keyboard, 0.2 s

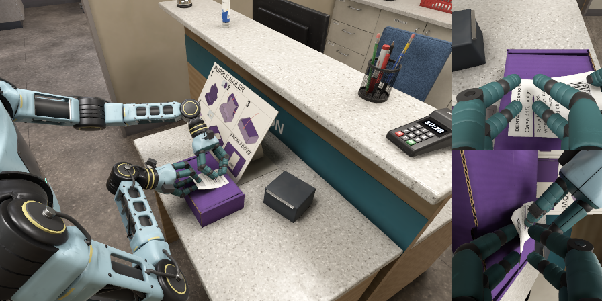R -97 636 608, 76 47 45, 40 -88 24, 11, tips 19 -18 131, 19 9 129, -19 8 129, -19 -16 131. L -25 648 646, 41 64 -65, -86 3 -51, 13, tips 19 15 131, 19 -15 131, -19 -13 131, -19 15 131. Base. Camera 746, 0 65 76, 100 0 0

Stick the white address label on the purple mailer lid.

R> a1 s1 x1 index 0 1 1 middle 0 1 1 L> x1
